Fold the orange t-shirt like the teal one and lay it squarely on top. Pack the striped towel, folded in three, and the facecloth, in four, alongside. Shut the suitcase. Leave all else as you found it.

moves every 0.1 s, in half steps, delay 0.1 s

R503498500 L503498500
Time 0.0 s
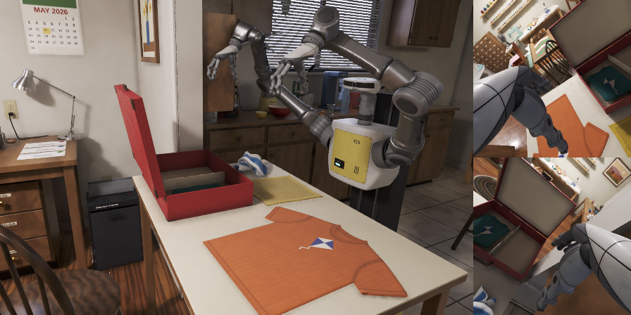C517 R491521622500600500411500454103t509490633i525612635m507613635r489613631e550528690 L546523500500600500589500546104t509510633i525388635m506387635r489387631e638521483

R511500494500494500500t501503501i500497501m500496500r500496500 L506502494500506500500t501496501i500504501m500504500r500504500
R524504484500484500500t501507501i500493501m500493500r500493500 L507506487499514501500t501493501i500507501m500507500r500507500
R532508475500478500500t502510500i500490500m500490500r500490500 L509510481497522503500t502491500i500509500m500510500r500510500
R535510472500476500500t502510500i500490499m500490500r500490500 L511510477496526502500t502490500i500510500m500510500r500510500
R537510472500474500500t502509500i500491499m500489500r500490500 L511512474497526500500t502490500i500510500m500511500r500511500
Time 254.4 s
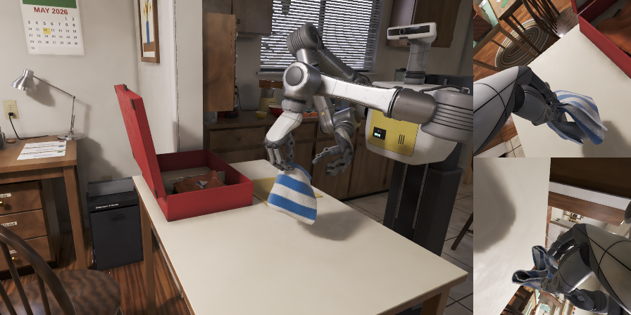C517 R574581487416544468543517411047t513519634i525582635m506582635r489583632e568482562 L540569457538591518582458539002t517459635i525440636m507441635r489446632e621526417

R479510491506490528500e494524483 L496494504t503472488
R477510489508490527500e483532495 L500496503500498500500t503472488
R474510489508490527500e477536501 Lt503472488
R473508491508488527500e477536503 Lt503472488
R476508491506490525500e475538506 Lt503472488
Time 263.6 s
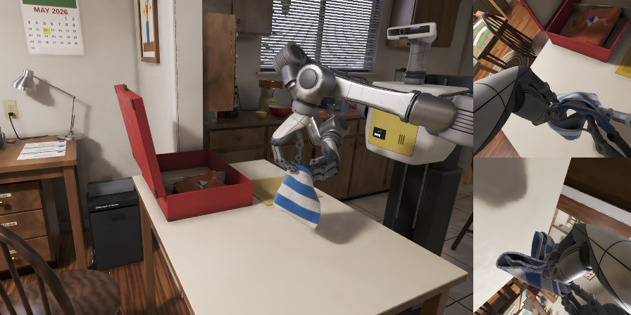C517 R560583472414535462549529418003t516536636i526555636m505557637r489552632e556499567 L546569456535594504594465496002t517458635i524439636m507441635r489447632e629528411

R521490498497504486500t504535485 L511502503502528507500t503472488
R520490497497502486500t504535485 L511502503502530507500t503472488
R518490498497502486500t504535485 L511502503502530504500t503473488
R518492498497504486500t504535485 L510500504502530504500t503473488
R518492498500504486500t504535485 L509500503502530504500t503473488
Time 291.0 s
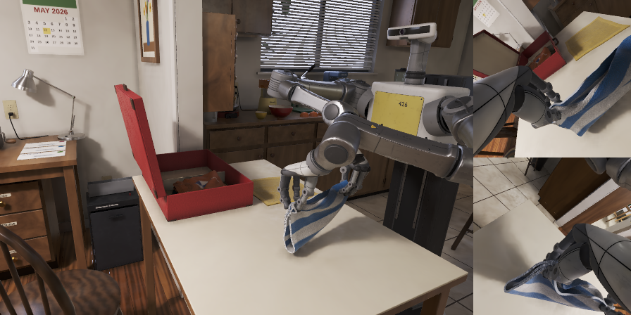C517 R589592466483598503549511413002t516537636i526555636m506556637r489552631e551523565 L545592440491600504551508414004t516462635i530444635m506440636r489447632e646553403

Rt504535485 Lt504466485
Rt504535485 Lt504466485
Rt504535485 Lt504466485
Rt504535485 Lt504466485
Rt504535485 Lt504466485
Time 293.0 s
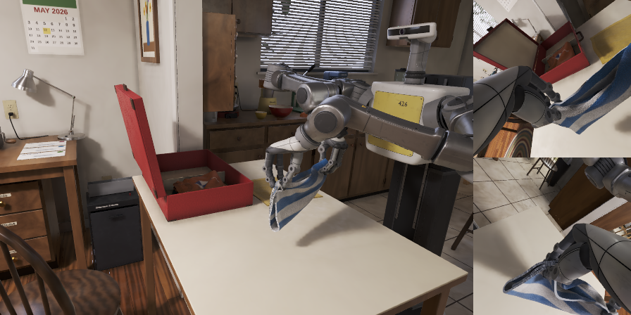C517 R574578476486599501565510425002t516537636i526555636m506556637r489551631e548517579 L534578445488599501569509428004t516462635i530444635m506440636r489448631e639547405

R455478521503488500500t504535485 L473476505499484501500t504466485
R455480521501486499500t504535485 L472478506500486503500t504466485m500512495
R457480520500488500500t504535485 L472480506500486503500t504466485
R454482520501488501500t504535485 L472484504499486501500t504466485i491516493
R455484518503488500500t504535485e500502500 L473484502499488501500t504466485
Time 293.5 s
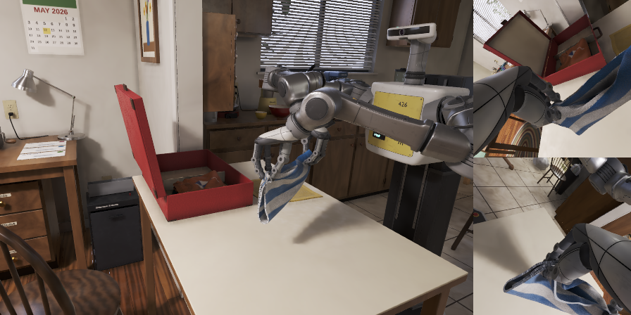C517 R562572480487599500574510433002t516537636i526555636m506556637r489551631e547519582 L526572446487599499577510437003t516462635i530444635m506440636r489448632e633543408

R454486517501488499500t504535485e500504497 L472484504500488503500t504466485
R454486517500490500500t504535485e500504497 L472486504500488503500t504466485i492517492m499512494
R455490518501490501500t504535485 L472488501499488501500t504466485i492518492
R457490517503490500500t504535485 L473490502499488501500t504466485
R458492515503490500500t504535485 L475492501499490501500t504466485
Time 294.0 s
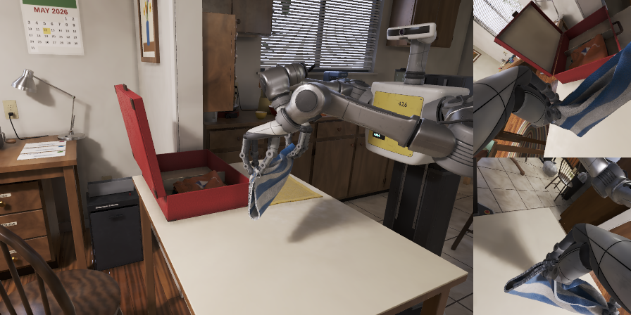C517 R549569484487599499580510441002t516537636i526555636m506556637r489551631e546519583 L518569445486599498584510446004t517461635i528443636m506440636r489448632e628542412

R459494514501492501500t504535485 L476492499499490501500t504466485
R461494515500492500500t504535485 L476492502499490501500t504466485
R462494517500492500500t504535485 L477494501500490503500t504466485
R465496514501492501500t504535485 L479496499500492503500t504466485
R478496509t504535485 L487496502499494501500t504466485
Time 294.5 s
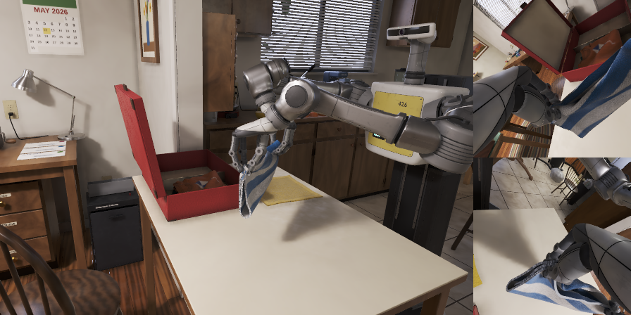C517 R537568488488599499585510448002t516537636i526555636m506556637r489551631e546521581 L511568445486599496588511454004t517461635i527442636m506440636r489448632e623541415

Rt504535485 L496496502t504466485
Rt504535485 Lt504466485
Rt504535485 Lt504466485i493520491
Rt504535485 Lt504466485
Rt504535485 Lt504466485
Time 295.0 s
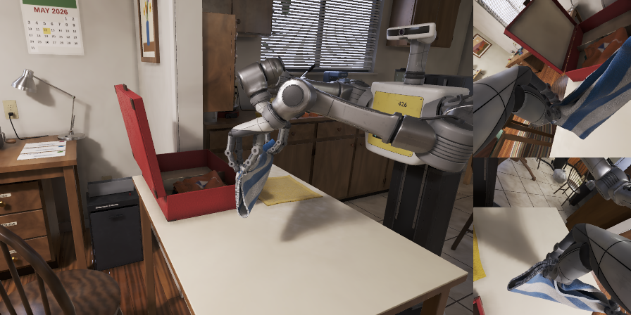C517 R534568489487599499586511450002t516537636i526555636m506556637r489551631e547521580 L509568445485599495589511456003t517461635i528443636m506440636r489448632e621541416

Rt504535485 Lt504466485i491518492m500513494 B502500495
Rt504535485 Lt504466485 B507499484
Rt504535485 Lt504466485 B514498470
Rt504535485 Lt504466485 B520496457
Rt504535485 Lt504466485 B524495445
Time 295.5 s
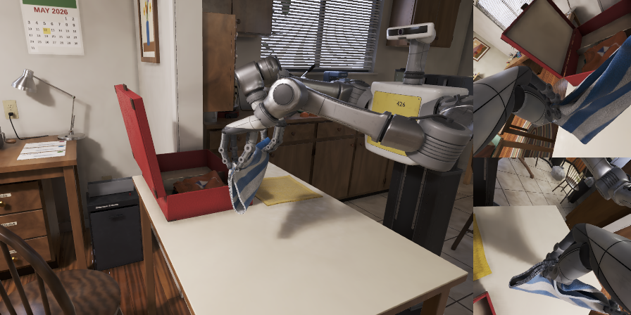C517 R530567494487599500583511446002t516537636i526555636m506556637r489551631e545521586 L502567452485599496587512452002t517461635i531445636m507440637r489448632e612541419

Rt504535485 Lt504466485 B528494436
Rt504535485 Lt504466485 B531494430
R506496503t504535485 Lt504466485 B533493426
Rt504535485 Lt504466485 B533493423
Rt504535485 Lt504466485 B533493424
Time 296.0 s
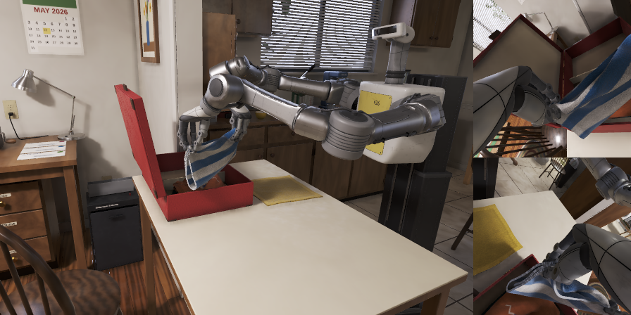C517 R504568531487599503568511428002t516537636i526555636m506556637r489551631e541521616 L467568496485599500574511433002t517460635i531445636m507440637r489448631e567541437

Rt504535485 Lt504466485 B532493428
Rt504535485 L504496501500502500500t504466485 B530494434
Rt504535485 Lt504466485 B525495442
Rt504535485 Lt504466485 B520496453
Rt504535485 Lt504466485 B515497466
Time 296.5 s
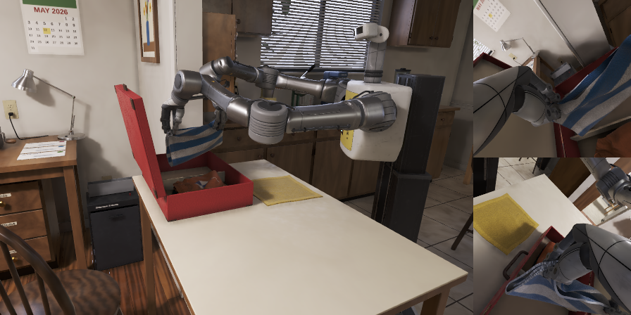C517 R488568575489599506548510413002t516537636i526555636m506556637r489551631e546521647 L443568551486599503554511416002t517460635i531444636m507440637r489448631e525541468

Rt504535485 Lt504466484 B509499479
Rt504535485 Lt504466484
Rt504535485 Lt504466484
Rt504535485 Lt504466484
Rt504535485 L503498500t504466484
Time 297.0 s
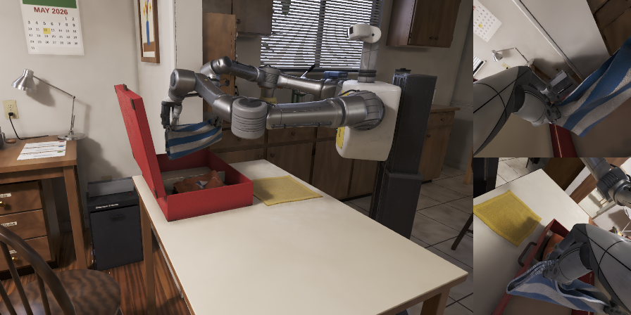C517 R486568588489599506542511410002t516537636i526555636m506556637r489551631e548521656 L439568566486599504548511413002t517460635i531444636m507440637r489448631e516540478

Rt504535485 Lt504466484
Rt504535485 Lt504466484
Rt504535485 Lt504466484
Rt504535485 Lt504466484
Rt504535485 Lt504466484
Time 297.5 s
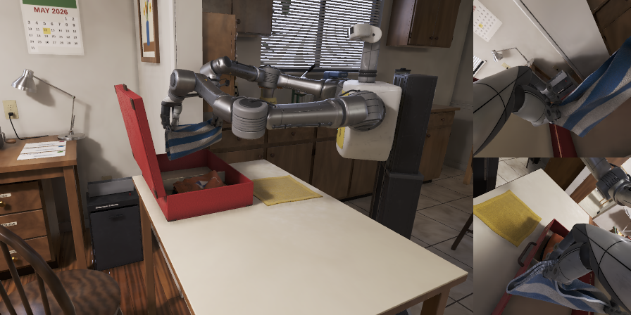C517 R486568587489599507542511410002t516537636i526555636m506556637r489551631e548521656 L439568566486599505548511413002t517460635i531444636m507440637r489448631e516541478

Rt504535485 Lt504466484
Rt504535485 Lt504466484
Rt504535485 Lt504466484
Rt504535485 Lt504466484
Rt504535485 Lt504466484
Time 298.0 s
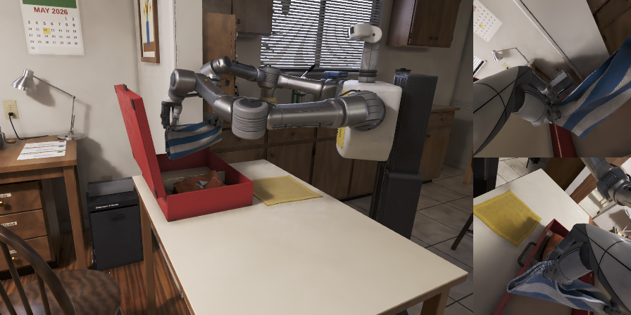C517 R486568587489599507542511410002t516537636i526555636m506556637r489551631e548521656 L439568566486599505548511413002t517460635i531444636m507440637r489448631e516541478

Rt504535485 Lt504466484
Rt504535485 Lt504466484
Rt504535485 Lt504466484
Rt504535485 Lt504466484
Rt504535485 Lt504466484
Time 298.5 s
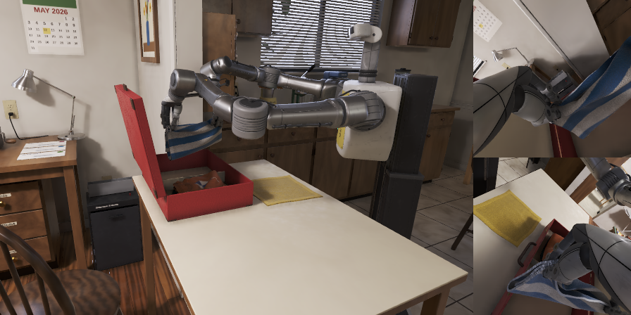C517 R486568587489599507542511410002t516537636i526555636m506556637r489551631e548521655 L440568566486599505548511413002t517460635i531444636m507440637r489448631e516541478

Rt504535485 Lt504466484
Rt504535485 Lt504466484
R501498501t504535485 L501498501t504466484
R497500500501500501500t504535485 L496500504503502503500t504466484
R492502500504500501500t504535485 L489502506506504503500t504466484
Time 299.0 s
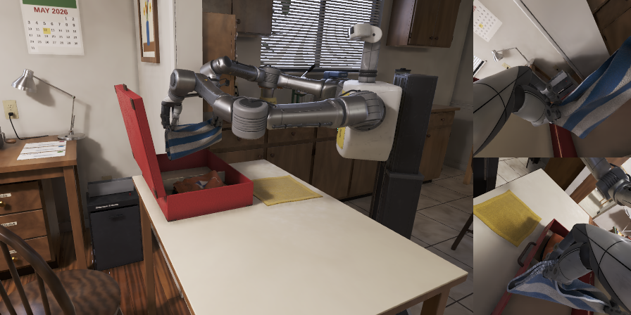C517 R485568587489599507542511410002t516537636i526555636m506556637r489551631e548521655 L439568566485599505548511413002t517460635i531444636m507440637r489448631e516541478

R487504502506502503500t504535485 L485504507506504503500t504466484
R486506500506502503500t504535485 L482506508507504504500t504466484
R484506502509500503500t504535485 L480506509510504504500t504466484
R482506502509500503500t504535485 L478506509510504504500t504466484
R480506501509502503500t504535485 L476506511510506504500t504466484
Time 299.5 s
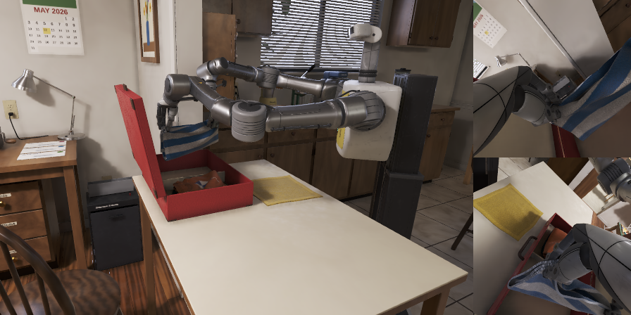C517 R481569588487598513541517410002t516537636i526555636m506556637r489551631e546521651 L434569568483598513544519412002t517460635i531444636m507440637r489448631e515543481

R480508501509502503500t504535485 L475508512511506505500t504467484
R482508502509502505500t504535485 L475506512511504505500t504467484
R482506502509500505500t504535485 L475506512510504507500t504467485
R482506502507500504500t504535485 L476506511510506507500t504467485
R483506500509502503500t504535485 L479506510510506504500t504467485m499514493
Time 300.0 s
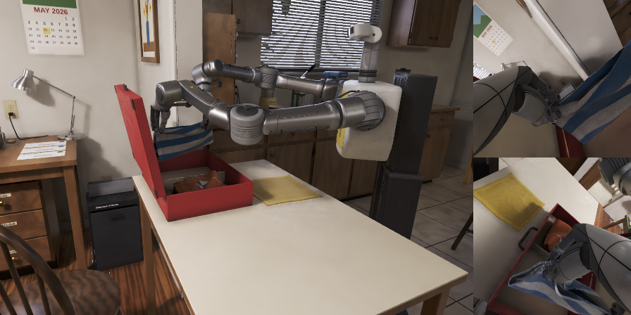C517 R474572588485597520540525412002t516537636i526555636m506556637r489551631e544521644 L426572572480595523539529413002t517459635i531444636m507440637r489448631e514547486

R483506500509502503500t504535485 L480506509507504504500t504467485
R486504500506500503500t504535485 L483504509507504504500t504467485
R490504502506500503500t504535485 L487502507507502504500t504467485
R494502503t504535485 L492500506506502503500t504467485
Rt504535485 L497500503t504467485
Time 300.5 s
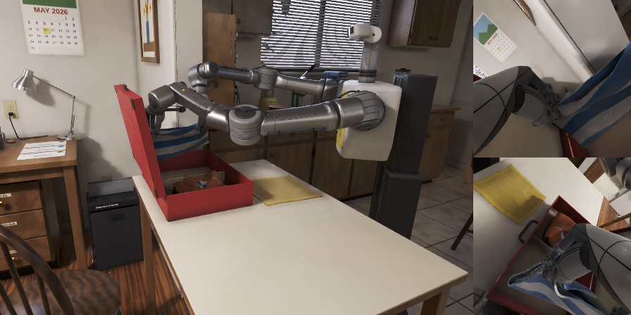C517 R470574588483595526539530413002t516537636i526555636m506556637r489551631e542521637 L420574574478593531535537414001t517459635i531444636m508440637r489448631e514549493

Rt504535485 Lt504467485
Rt504535485 Lt504467485
R504498501t504535485 Lt504467485
Rt504535485 Lt504467485
Rt504535485 L504496501t504467485
Rt504535485 Lt504467485
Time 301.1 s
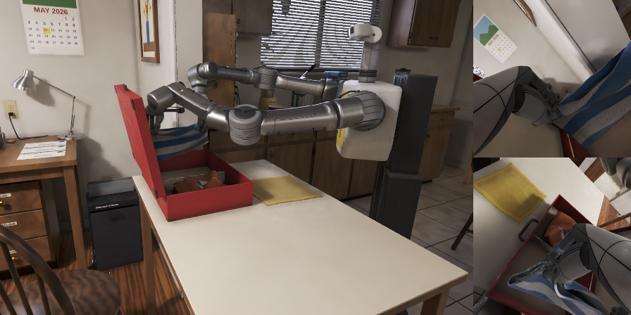C517 R469574588483595526539530413002t516537636i526555636m506556637r489551631e542521636 L420574574478592531535537414001t517459635i531444636m508440637r489448631e514549494

Rt504535485 L504494501t504467485
Rt504535485 Lt504467485
Rt504535485 Lt504467485
Rt504535485 Lt504467485
Rt504535485 Lt504467485
R504502501t504535485 L504502504t504467485
R503510503501502501500t504535485 L503508508t504467485
R503516503t504535485 L500512511501500501500t504467485
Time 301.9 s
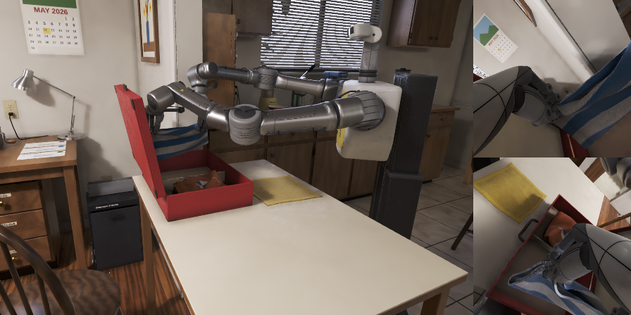C517 R469574588483595526539530413002t516537636i526555636m506556637r489551631e542522636 L420574574478592531535537414001t517459635i531444636m508440637r489448631e513549494

R504518504501500501500t504535485 L499514513t504467485
R504518504t504535485e500506494 L499514513t504467485
R503520506501500501500t504535485 L499514513t504467485
R504520504t504535485 L500516511501500501500t504467485
R504522504t504535485 L500520511t504467485
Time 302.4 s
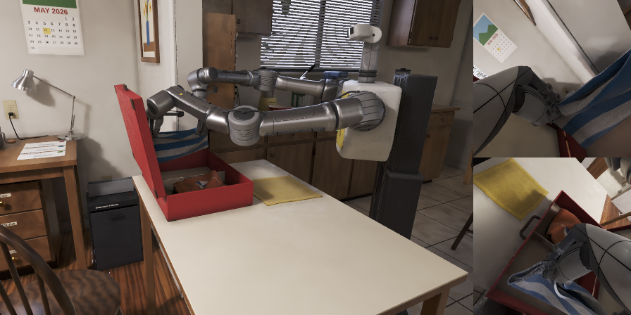C517 R469579589482595527538532413002t516537636i526555636m506556637r489551631e542523637 L418578577478592532535538414001t517459635i531444636m508440637r489448631e513551498

R504524504501500501500t504535485 L500522508501500501500t504467485
R503526503t504535485 L502522510t504467485
R503526503t504535485 L503524508501500501500t504467485
R506528503503500500500t504535485 L503524506t504467485
R506532503t504535485 L504526504501500501500t504467485
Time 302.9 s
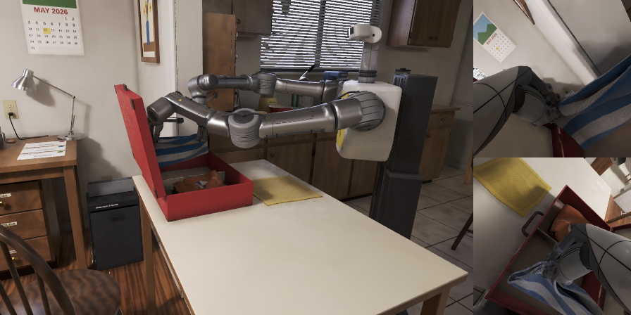C517 R469586590482594528538533414002t516537636i526555636m506556637r489551631e541527637 L417585580477592533534540415001t517459635i531444636m508440637r489448631e514554502

R506532500503500503500t504535485 L506528503t504467485
R506536500503500503500t504535485 L506534500t504467485
R507538501t504535485 L506534500501498501500t504467485e502510513
R506540503501498501500t504535485 L507536498t504467485
R506538503503498503500t504535485 L506534497499498501500t504467485
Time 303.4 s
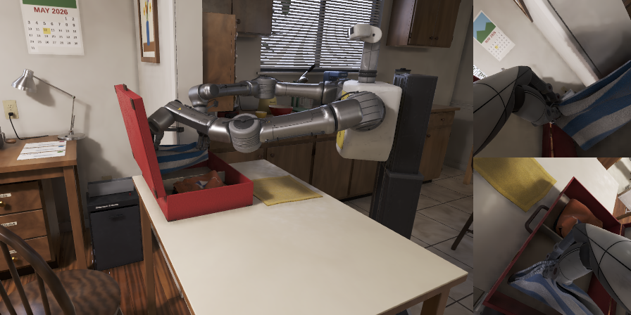C517 R469596590481593530538535415002t516537636i526555636m506556637r489551631e541533638 L417594581477591534535541415001t517459635i531444636m508439637r489448631e515558503

R507534501504498501500t504535485 L507532498t504467485
R507526501504500501500t504535485 L508526497499498501500t504467485
R507522498504500501500t504535485e498510487 L511522491t504467485
R508518497503498503500t504535485e497504489 L514518485499498499500t504467485
R510514496504498504500t504535485e497508492 L515516478499498499500t504467485
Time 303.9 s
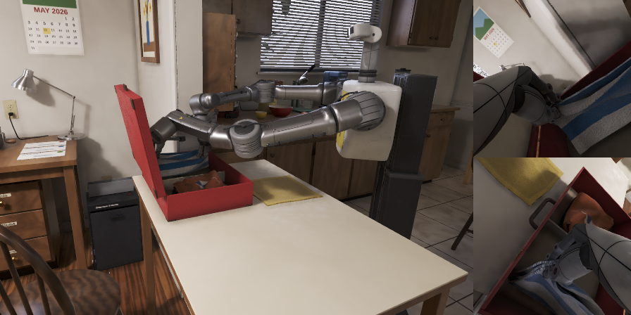C517 R470605590479592533539538416002t516537636i526555636m506556637r489551631e541537637 L418603580476591533536540416001t517459635i531444636m508439637r489448631e516563501

R511514494506500503500t504535485e500510492 L519516474497498500500t504467485
R513514493504500501500t504535486 L521516473497498500500t504467485
R511512491504498501500t504535486 L519512474499498499500t504467485
R511514494t504535485 L519514477499498499500t504467485
R511514494503500503500t504535485 L518516478497498500500t504467485
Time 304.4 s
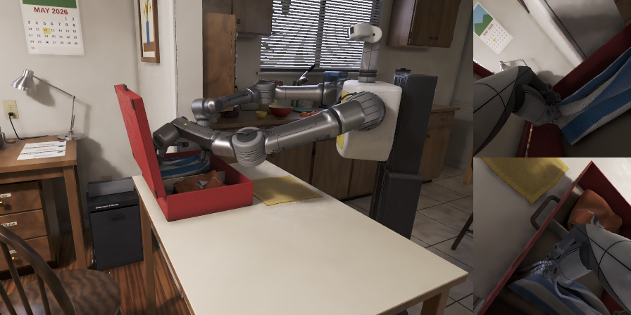C517 R471609588477590536539542418002t516537636i526555636m506556637r489551631e541538637 L422608573476592531538538416001t517459635i531444636m508440637r489448631e518567492

R508514494503500503500t504535485 L516514480497498500500t504467485
R508512494t504535485 L516514480497498497500t504467485
R510514493501500501500t505535485 L515514481497500497500t504467485
R511514494t505535485 L514514483496500499500t504467485
R508512494501500501500t505535485 L515514484t504467485
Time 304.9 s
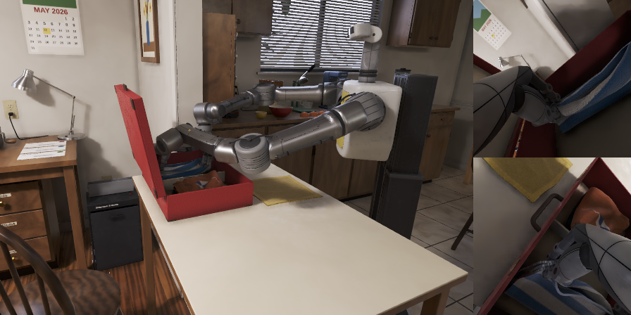C517 R473614586476589538539545419002t516536636i526555636m506556637r489551631e541540636 L425613567477593528540536416001t517459635i531444636m508440637r489448631e520570485

R508510494t505535485 L514512485497500500500t504467485
R510512493501500501500t505535485 L514512485496500499500t504467485
R511512494t505535485 L512512487t504467485
R510512496t505535485 L512510487t504467485
R508510494501500501500t505535485 L512508487499500499500t504467485
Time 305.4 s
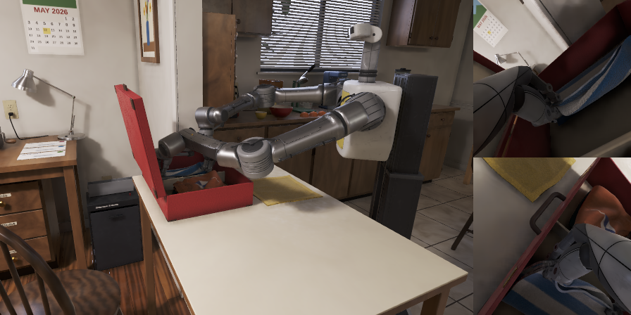C517 R475617584475589539539546420002t516536636i526554636m506556637r489551631e541542636 L428617563478594526540533415001t517459635i531444636m508440637r489448631e522572481

R508510494t505535485 L511508488497498497500t504467485
R508508494t505535485 L510510490t504467485
R506506497t505535485 L507506493497500500500t504467485
Rt505535485 Lt504467485
Rt505535485 Lt504467485
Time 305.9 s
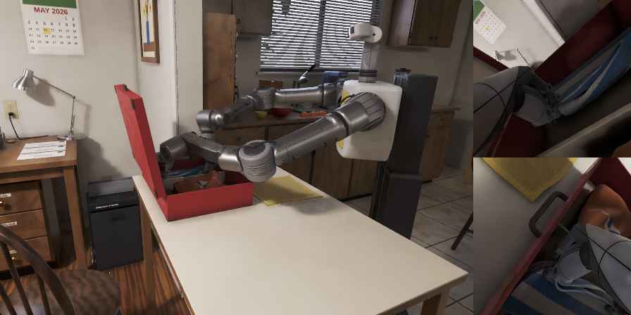C517 R476620582475588539539547420002t516536636i526554636m506556637r489551631e541543635 L430620559479595524542531414001t517459635i531444636m508440637r489448631e523573478

Rt505535485 Lt504467485
Rt505535485 Lt504467485
Rt505535485 Lt504467485
Rt504533486i495483492m500490494r500501500 Lt504469486i490516493m498513494r500499500
Rt502520493i498497499m501500497r500509501 Lt501483493i493507496m499504496r500492501
Rt499500497i500511500m501512498r500516501 Lt499504499i496491499m499491499r500486501
Rt498489499i499519500m500512500r500519500 Lt498515500i499486499m500489499r500483500
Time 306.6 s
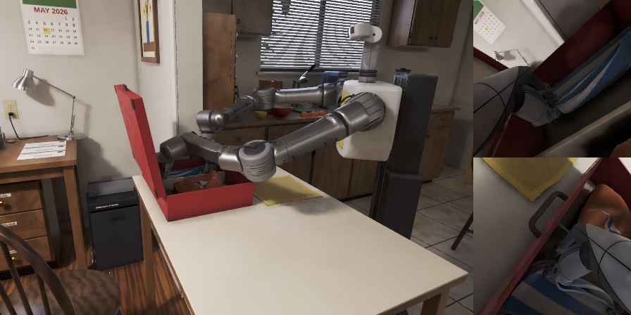C517 R476620582475588539539547420004t516538635i526557637m507559636r489556632e541544635 L430620559479595524541531414003t517459634i526439637m507439636r488444632e523573478

Rt498487499i499518498m499514499r500512499 Lt497516500i499483499m500487499r500489499
Rm500510500r500509499 Lt498513500i499489499m500491499r500492499
Rt500497500i500503499m500505500 Lt499504500i500497500m500496500r500494500
Lt500499500i500502500
Li500502500
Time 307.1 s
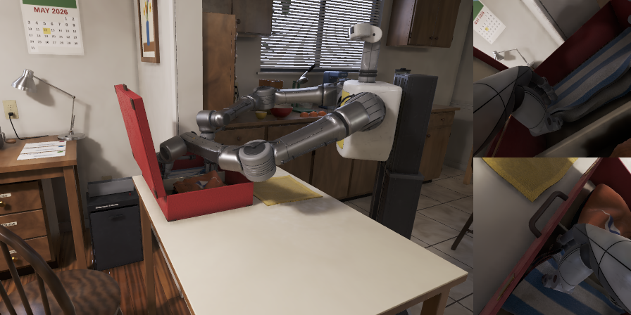C517 R476620582475588539539547420033t514526634i525576635m507575635r489575631e541544635 L430620559479595524541531414035t514475634i525424635m506424635r488426631e523573478

Rt500501500
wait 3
R504496498 L506496500
R506496497 L507496496
R508496494 L507494493
R508494491 L508492491
R510490487 L510492490
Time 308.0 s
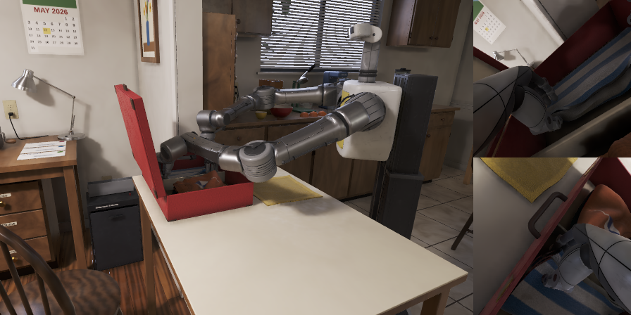C517 R476620582475588540538547420031t515527634i525575635m506573635r489575631e541543635 L430619558479595524541531414032t515473634i525425635m506425635r488425632e524573477

R512486484m500503500 L511488488
R514480483m500504500e497486489 L514480485
R515472478500500500500 L514474483
R516464477m500506501 L515466481e501482479
R516458477499500499500 L517460483
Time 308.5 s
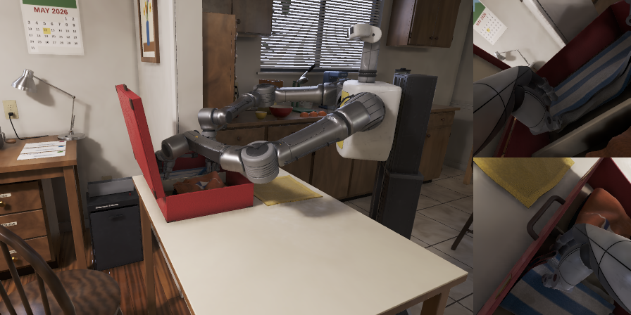C517 R478617578475588540538547420030t515527634i525575635m506572635r489575631e541540634 L432616555478595523541531414032t515473634i525425635m506425635r488425632e525572471

R514452485491504497500m500501500 L517454485497504497500
R514446488484506493500m500498500 L518448490493506496500
R515440493483506492500 L520440494490508496500
R517438494483508492500 L522436494490508496500
R518440495484508493500 L522440494493508496500
